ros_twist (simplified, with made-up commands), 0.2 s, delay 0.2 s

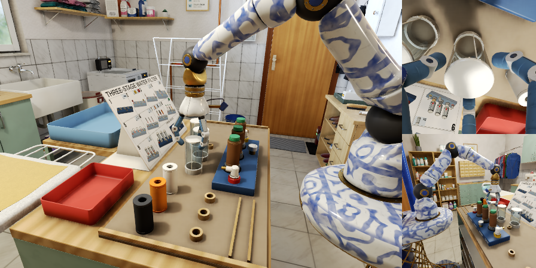R 558 -39 120, 0 0 -100, 17 99 0, 63, tips 0 -39 146, 34 20 146, -34 20 146. Base. Camera 348 620 422, 25 -89 -37, -96 -28 2

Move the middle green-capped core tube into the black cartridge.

twist: {linear: {x: -0.063, y: -0.044, z: 0.112}, angular: {x: -0.02, y: 0.01, z: -0.09}}
gripper: {position: 0.064}
thumb: {thumb_x: 0.000, thumb_y: 0.000, thumb_z: 0.000}
index: {index_x: 0.000, index_y: 0.000, index_z: 0.000}
middle: {middle_x: 0.000, middle_y: 0.000, middle_z: 0.000}
cmd_vel: {linear: {x: 0.000, y: 0.000}, angular: {z: 0.00}}
